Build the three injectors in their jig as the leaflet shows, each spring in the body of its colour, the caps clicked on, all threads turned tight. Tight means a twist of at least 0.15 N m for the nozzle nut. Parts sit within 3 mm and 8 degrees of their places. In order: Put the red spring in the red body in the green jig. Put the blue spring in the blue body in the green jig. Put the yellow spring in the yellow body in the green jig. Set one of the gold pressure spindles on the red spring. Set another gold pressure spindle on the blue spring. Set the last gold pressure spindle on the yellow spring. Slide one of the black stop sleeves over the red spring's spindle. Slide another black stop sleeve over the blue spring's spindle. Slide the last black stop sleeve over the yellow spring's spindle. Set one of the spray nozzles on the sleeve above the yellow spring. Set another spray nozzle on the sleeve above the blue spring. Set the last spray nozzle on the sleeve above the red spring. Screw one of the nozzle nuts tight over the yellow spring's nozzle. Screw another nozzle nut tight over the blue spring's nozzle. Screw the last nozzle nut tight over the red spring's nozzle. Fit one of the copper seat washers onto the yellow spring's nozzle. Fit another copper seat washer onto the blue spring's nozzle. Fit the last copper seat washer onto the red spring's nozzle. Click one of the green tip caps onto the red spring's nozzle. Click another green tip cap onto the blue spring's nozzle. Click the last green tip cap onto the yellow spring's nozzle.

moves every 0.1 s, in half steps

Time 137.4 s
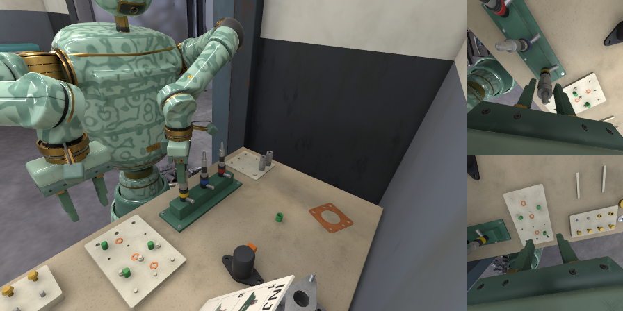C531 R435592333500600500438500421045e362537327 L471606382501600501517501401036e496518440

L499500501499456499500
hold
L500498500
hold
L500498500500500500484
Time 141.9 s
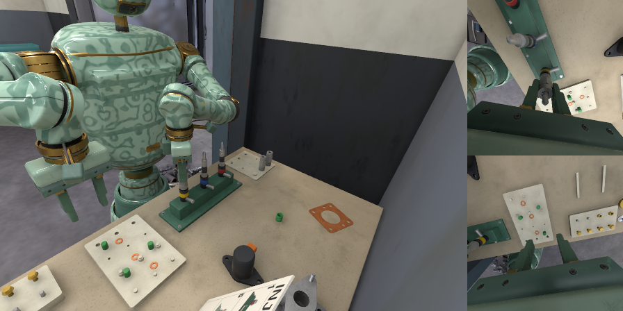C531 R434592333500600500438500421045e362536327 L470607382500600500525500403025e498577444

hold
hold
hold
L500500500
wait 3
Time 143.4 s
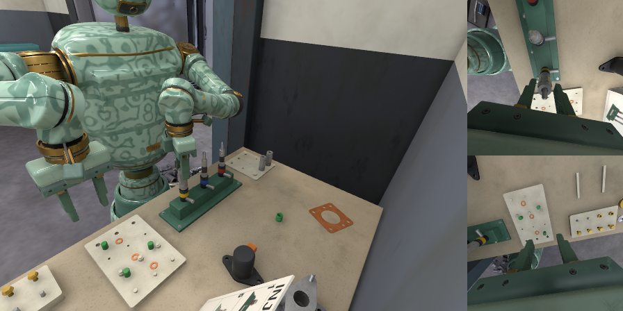C531 R435592333500600500438500421045e362536327 L470602382501600501555500417036e501571443

L501422501500390500500
L510412510500388500500e534392504
L523416525500388500500e538396522
L543436542500388500500e548410548
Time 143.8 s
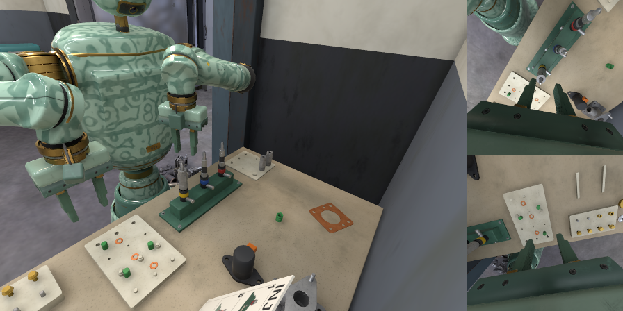C531 R435592333500600500438500421045e362536327 L474585385501600500599499484036e508549444

L559464557500388500500e554432565
L569492567501388501500
L572508570501388501500
L572518570500386500500
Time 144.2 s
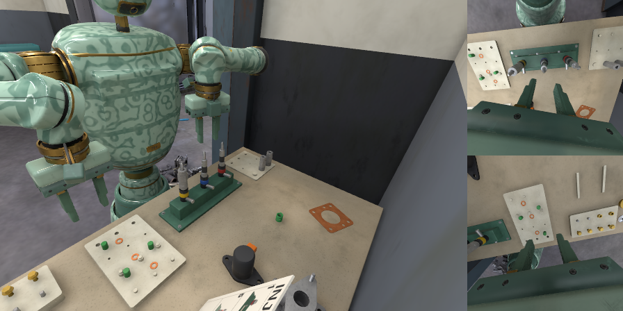C531 R435592333500600500438500421045e362537327 L486583397501600500585499553036e520537460

L569526570500388500500
L570530568501388501500
L569532567503388500500
L568536565503388500500
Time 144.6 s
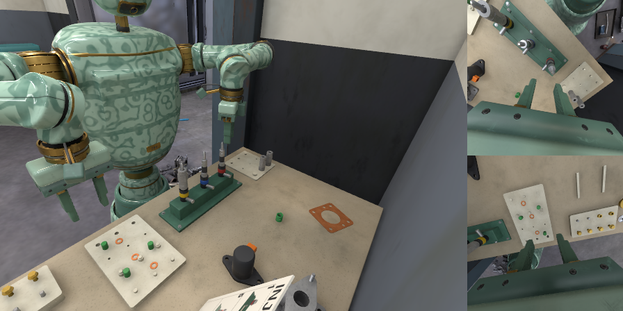C531 R435592333500600500438500421045e362537327 L503591414500600500508500600036e527534479

L566538564501390499500
L566540564500388500500
L565542562500388500500
L564546561500388500500
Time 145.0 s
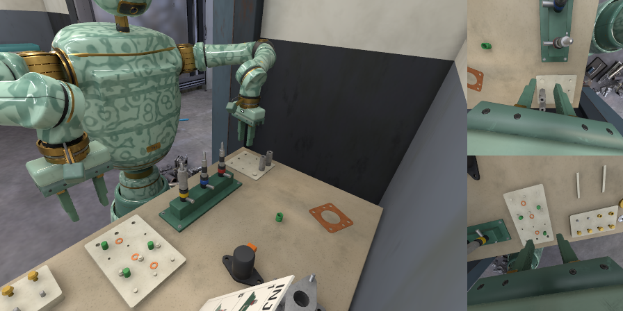C531 R435592333500600500438500421045e362537327 L515598425500600500440500580036e529534495

L562548560501388499500
L559550559503390500500
L559554559500388500500
L557556554500390500500
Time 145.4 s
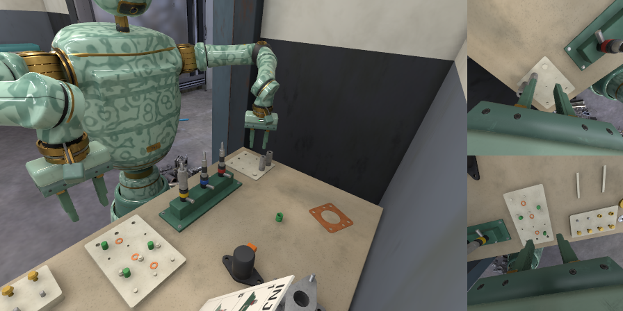C531 R435592333500600500438500421045e362537327 L529611440500600500400500500036e529537508

L548560548500390500500
L536554535500388500500
L519540520500388500500
L508522509501416499500
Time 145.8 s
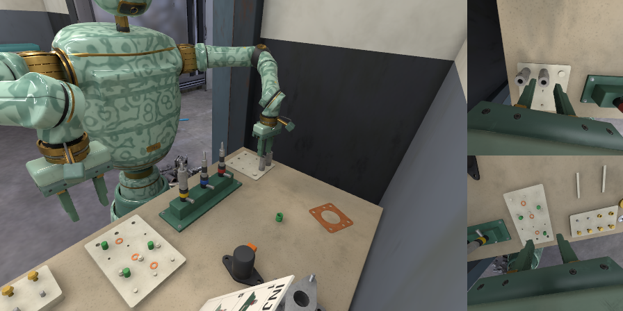C531 R435592333500600500438500421045e362537327 L536621446500600501430500428036e528541513

L501508501501462499500
L500500500
hold
hold
hold
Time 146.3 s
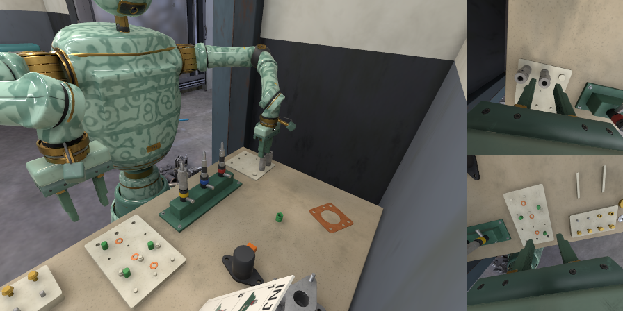C531 R435592333500600500438500421045e362536327 L536622446500600501437501423036e528541512

L499506501
L500516503
L500526503
L499530501
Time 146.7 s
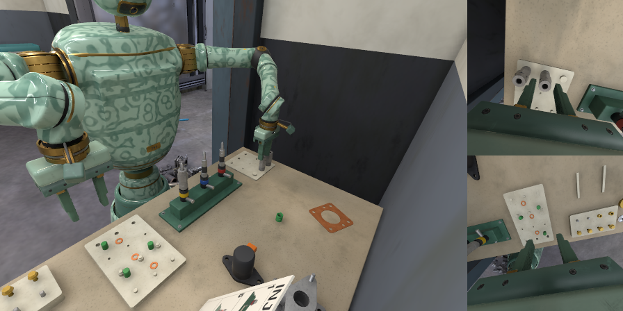C531 R435592333500600500438500421045e362536327 L536625446500600501437501423036e529542512

L500530500
L500528500
L499524501
L499518501
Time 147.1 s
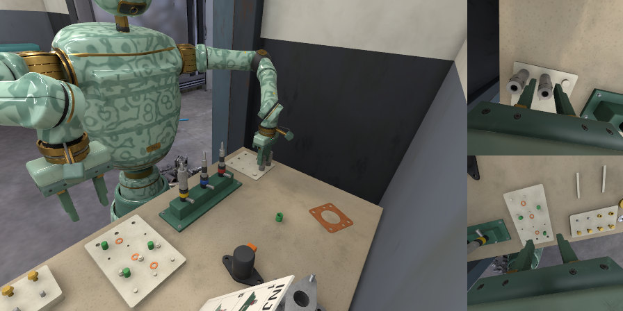C531 R435592333500600500438500421045e362536327 L536632446500600501437501423036e529546511

hold
hold
hold
L500500500499498501464
hold
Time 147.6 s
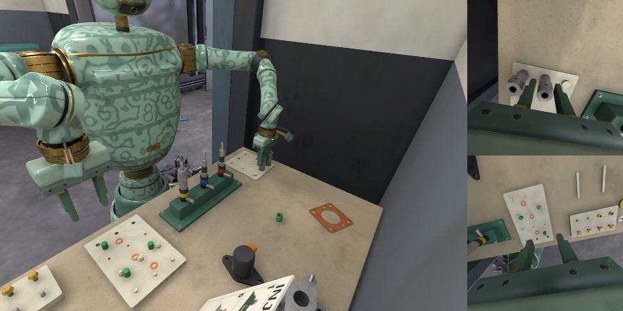C531 R435592333500600500438500421045e362536327 L536632446500600501437501423036e529546510

L499500501500500500500
hold
L499488501
L500466500
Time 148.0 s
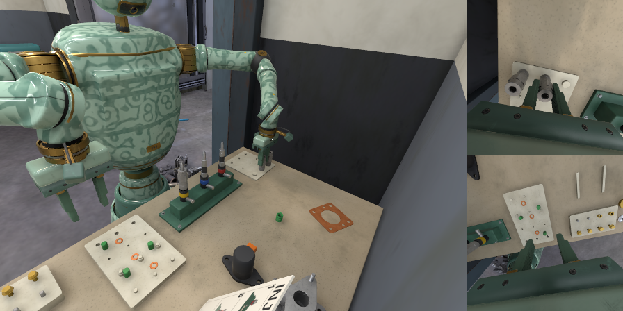C531 R435592333500600500438500421045e362537327 L536632446500600501437501422025e529546511

L497440497499494499500
L493416496500482500500
L485402490500474500500e496446501
L475398480500472500500e495436491
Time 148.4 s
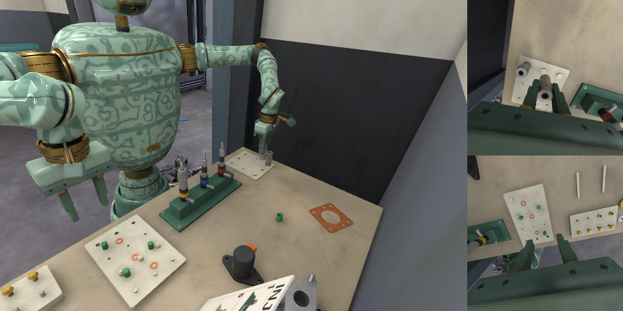C531 R435592333500600500438500421045e362537327 L535616445500600500446500416025e528538513

L464402468501470501500
L453408459501470501500
L442418450500472500500
L435428443500472500500
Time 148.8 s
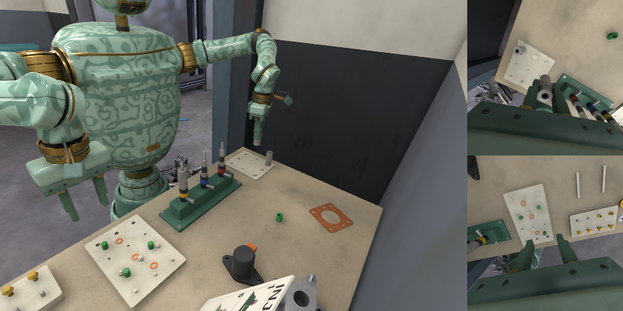C531 R435592333500600500438500421045e362536327 L525597437501600500465501406025e527525507

L431438439500472500500
L425446436500470500500
L422456433499470501500
L421462432499472501500
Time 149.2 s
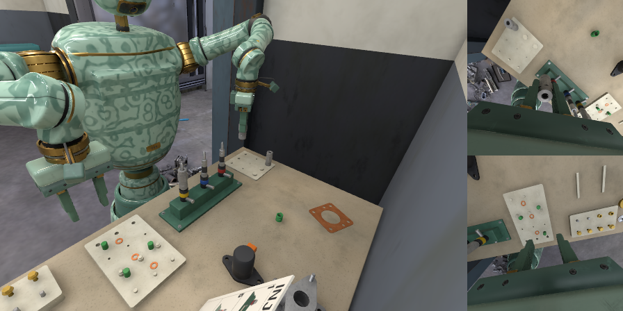C531 R435592333500600500438500421045e362536327 L512586425501600501484501401025e523513491

L420470430499472501500
L415478429499472501500
L415488429499472501500
L420498430500472500500
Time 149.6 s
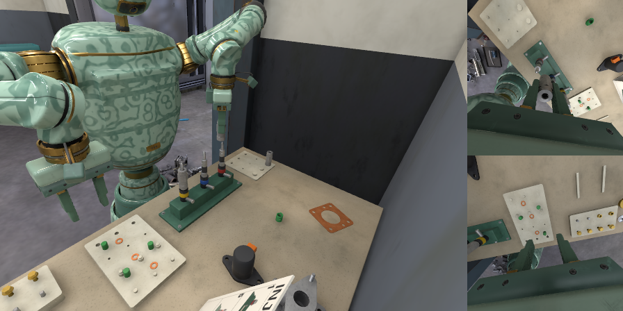C531 R435592333500600500438500421045e362536327 L493581408501600501507501400025e514505473

L435508443500472500500
L457518464497472500500
L481516483497478500500
L494508494499488501500
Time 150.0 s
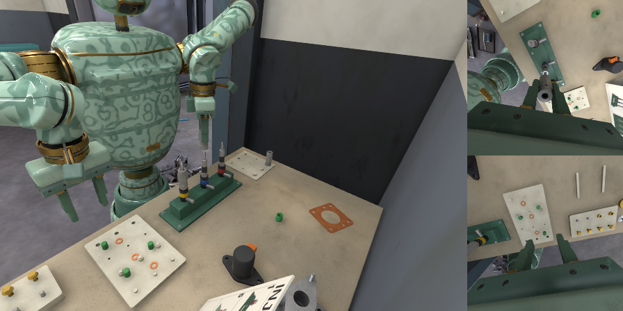C531 R435592333500600500438500421045e362536327 L484583399501600501525500403025e507503462

hold
hold
hold
L500502503
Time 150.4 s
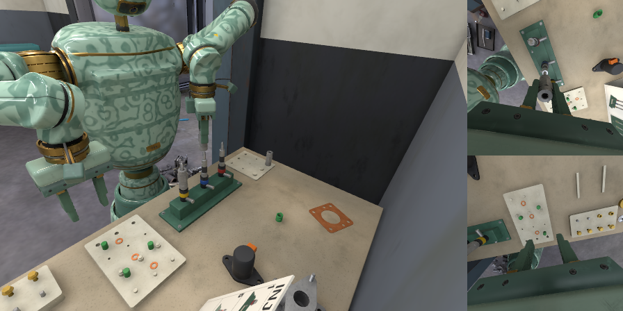C531 R435592333500600500438500421045e362536327 L484584399501600501528500404025e507503462

L503508503
L503522503499500499500
L501532501
L499538501
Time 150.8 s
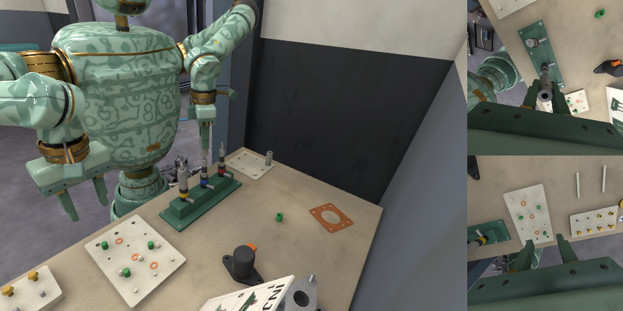C531 R435592333500600500438500421045e362536327 L484589399501600500528500404025e508505461

L499538501
L499536501
L499538501
L500536500
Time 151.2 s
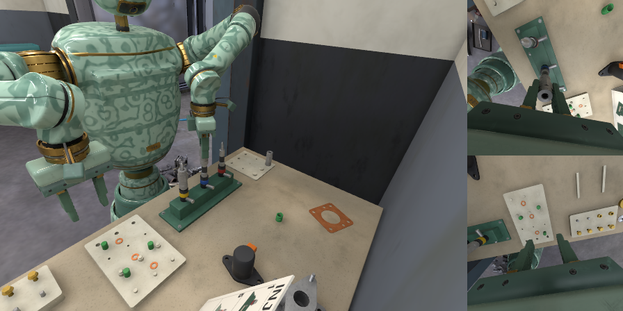C531 R435592333500600500438500421045e362536327 L484597399501600500528500404025e509509458

L500536500
L500528500
L499520501
L499510501
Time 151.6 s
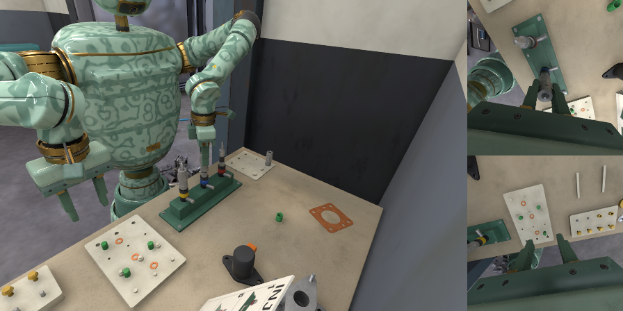C531 R435592333500600500438500421045e362536327 L484603399501600500528500404025e509513456

hold
hold
hold
L500500500500500500505
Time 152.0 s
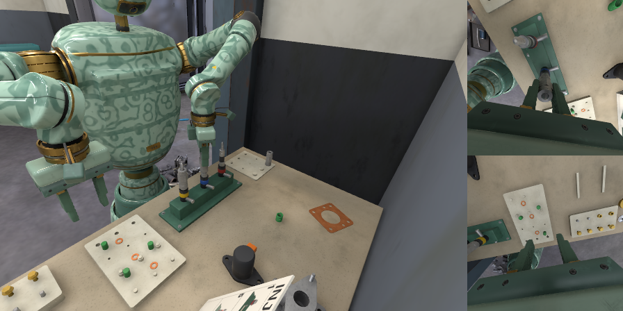C531 R435592333500600500438500421045e362536327 L484604399501600500528500404025e509513456

L500502500
L500508500
L499510501
L500508503
